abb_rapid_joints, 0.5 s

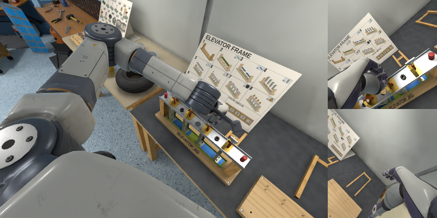R joints 117 89 -67 107 -86 102 -161, 392 -470 556, 0 0 -100, 100 0 0, 96, tips 15 -12 123, 21 106 124, 4 106 125, -13 107 122, -28 104 102. L joints 88 37 -103 125 44 -71 81, 469 54 228, -1 0 -100, -95 30 1, 0, tips 18 -43 122, 23 -56 123, 6 -56 124, -10 -40 64, -21 -39 58. Torso joints 856. Base. Camera 112 42 701, 51 34 -79, 56 -83 0
T_ROB_R: MoveAbsJ [117.0,89.2,-67.2,107.3,-86.3,102.3,-161.5], vmax, fine, tool0;
T_ROB_R: g_MoveTo 96.0;
T_ROB_R: Set_thumb [15.0,-12.0,123.1];
T_ROB_R: Set_index [21.1,105.7,124.2];
T_ROB_R: Set_middle [4.0,106.3,125.3];
T_ROB_R: Set_ring [-12.5,106.7,121.6];
T_ROB_R: Set_little [-28.1,104.4,102.2];
T_ROB_L: MoveAbsJ [88.4,36.9,-102.7,125.4,44.3,-71.0,81.4], vmax, fine, tool0;
T_ROB_L: g_MoveTo 0.0;
T_ROB_L: Set_thumb [18.0,-43.0,122.1];
T_ROB_L: Set_index [23.0,-56.3,123.4];
T_ROB_L: Set_middle [6.0,-55.8,124.0];
T_ROB_L: Set_ring [-9.9,-40.3,64.3];
T_ROB_L: Set_little [-21.3,-38.9,58.2];
Set_torso [856.3];
Set_base [0.0,0.0,0.0];

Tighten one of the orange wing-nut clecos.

T_ROB_R: MoveAbsJ [117.0,89.1,-67.1,107.1,-86.3,102.4,-161.5], vmax, fine, tool0;
T_ROB_L: MoveAbsJ [95.7,42.8,-110.0,116.2,78.9,-38.0,12.9], vmax, fine, tool0;
T_ROB_L: Set_thumb [19.4,-69.2,108.2];
T_ROB_L: Set_index [21.0,-44.5,118.8];
T_ROB_L: Set_middle [5.5,-41.1,117.3];
T_ROB_L: Set_ring [-9.8,-40.0,58.6];
T_ROB_L: Set_little [-19.9,-38.8,54.0];
